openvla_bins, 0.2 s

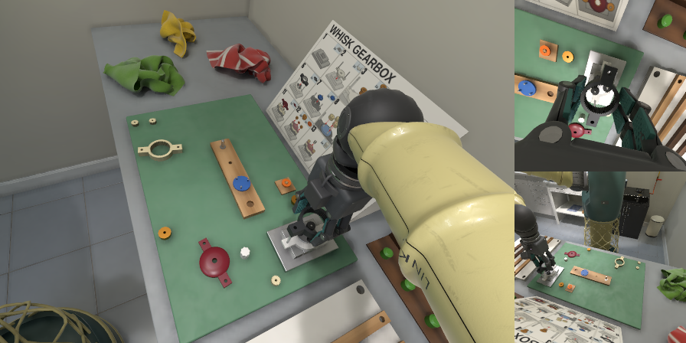R 108 87 477, -12 59 80, 41 76 -50, 56. Base. Camera 1361, 12 -59 -80

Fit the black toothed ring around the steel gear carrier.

128 130 130 128 128 128 113 128 128 128
